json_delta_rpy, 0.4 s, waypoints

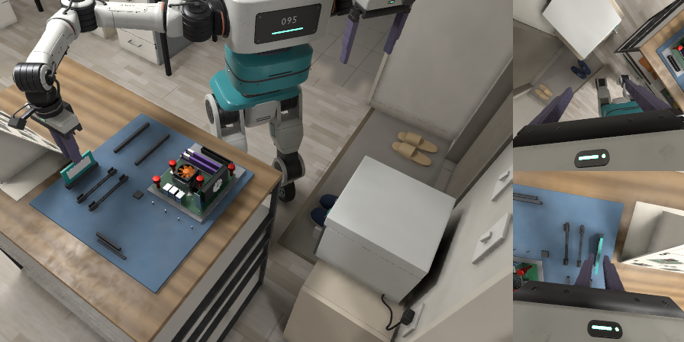R 240 -659 101, 1 0 -100, -81 -58 -1, 23. L 346 136 327, 0 0 -100, 0 -100 0, 128. Base. Camera 1029 -497 903, -56 28 -78, 38 92 6

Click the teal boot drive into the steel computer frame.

{"right": {"position": {"x": -0.1, "y": 0.4, "z": -33.5}, "rotation": {"roll": -0.3, "pitch": 0.4, "yaw": -0.5}}}
